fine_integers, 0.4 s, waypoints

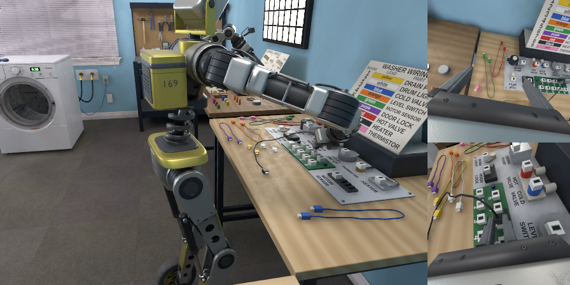R 492 -132 63, 15 73 -67, 98 -20 0, 17. L 482 336 313, 68 -21 -70, -30 -95 0, 110. Base. Camera -287 -957 515, 35 85 -39, 92 -38 0
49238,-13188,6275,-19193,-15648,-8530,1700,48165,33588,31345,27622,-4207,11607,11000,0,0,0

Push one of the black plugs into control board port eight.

49253,-13066,5764,-19187,-15643,-8502,0,48167,33587,31329,27624,-4208,11604,11000,-17,-1,1
